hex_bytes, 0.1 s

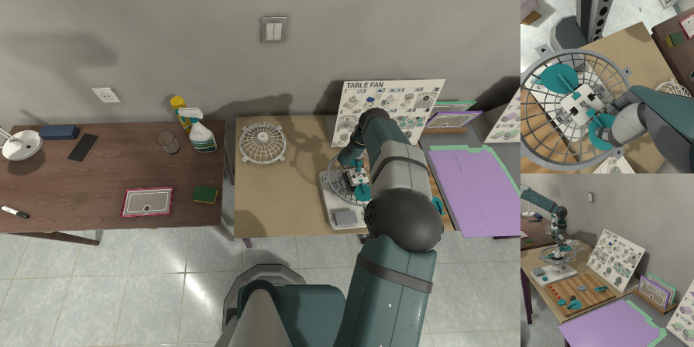R 357 706 378, 58 80 17, -76 61 -22, 4, tips 15 33 123, 21 55 124, 4 50 124. Base. Head 90 65. Camera 884, 0 91 42, 100 0 0

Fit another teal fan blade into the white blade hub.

7FD8028107D58357DFFFF800800800800800800800800800800800800800800
